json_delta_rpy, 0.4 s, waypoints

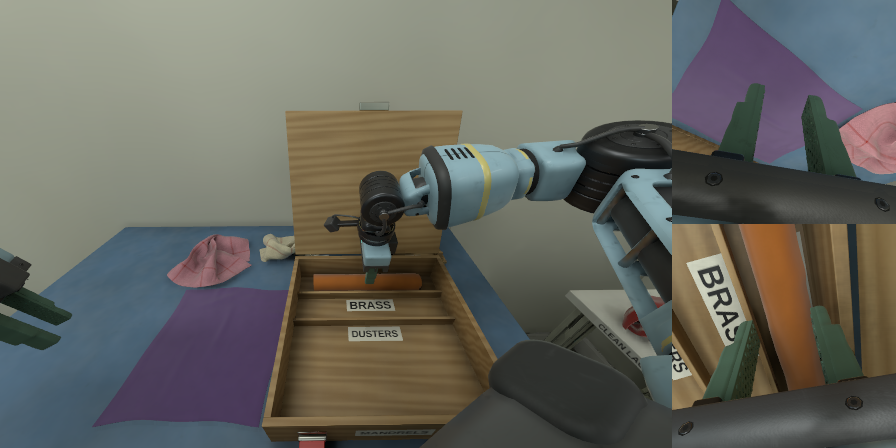R 488 -279 77, 14 -8 -99, 88 -45 16, 40. L 553 238 153, 0 -26 -97, 100 -1 0, 30. Base. Head -28 35. Camera 201 -41 461, 72 -38 -57, -47 -88 0

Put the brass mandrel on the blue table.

{"right": {"position": {"x": -5.7, "y": 2.9, "z": 23.7}, "grip": 0.39}, "left": {"position": {"x": 0.0, "y": 0.0, "z": 0.1}}, "base": {"forward": 0.0, "left": 0.1, "turn_left": 0.0}}
